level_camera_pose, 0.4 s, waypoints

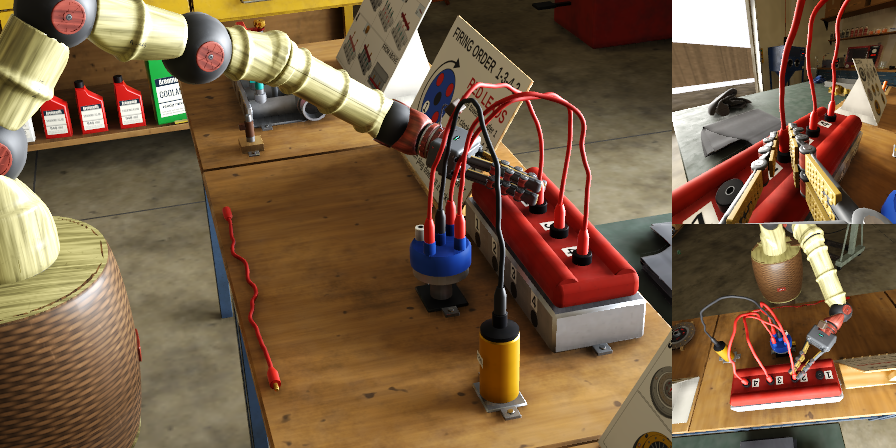R 275 799 1613, 81 24 -53, -54 -3 -84, 15. Camera 951, -3 47 88, 100 6 0
R569700653581524447446497416015

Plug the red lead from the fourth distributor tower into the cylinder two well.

R569700653581524447446497416027
